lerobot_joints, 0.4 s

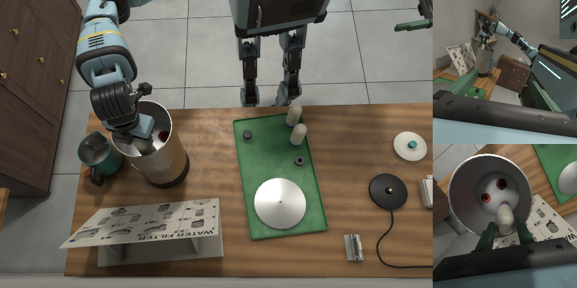R joints 126 57 -116 65 -76 94 -148, 504 -517 359, 0 -1 -100, 45 89 -1, 42. L joints 38 47 -1 123 -48 72 -30, 324 181 470, -7 -99 -9, -99 6 12, 110. Torso joints 512. Base. Camera 869 -331 1148, -37 1 -93, 18 98 -6
{"right_j1.pos": 126.3, "right_j2.pos": 56.8, "right_j3.pos": -115.5, "right_j4.pos": 65.1, "right_j5.pos": -76.2, "right_j6.pos": 94.5, "right_j7.pos": -148.0, "right_grip.pos": 38, "left_j1.pos": 38.5, "left_j2.pos": 47.1, "left_j3.pos": -0.8, "left_j4.pos": 123.3, "left_j5.pos": -48.1, "left_j6.pos": 72.4, "left_j7.pos": -29.9, "left_grip.pos": 100, "t1.pos": 511.8, "forward.pos": 0.0, "left.pos": 0.0, "turn_left.pos": 0.0}

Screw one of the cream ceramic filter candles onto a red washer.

{"right_j1.pos": 124.2, "right_j2.pos": 58.0, "right_j3.pos": -115.5, "right_j4.pos": 67.2, "right_j5.pos": -76.8, "right_j6.pos": 91.9, "right_j7.pos": -146.9, "right_grip.pos": 29, "left_j1.pos": 38.4, "left_j2.pos": 47.1, "left_j3.pos": -0.7, "left_j4.pos": 123.3, "left_j5.pos": -48.1, "left_j6.pos": 72.4, "left_j7.pos": -29.9, "left_grip.pos": 100, "t1.pos": 512.0, "forward.pos": 0.0, "left.pos": 0.1, "turn_left.pos": 0.0}
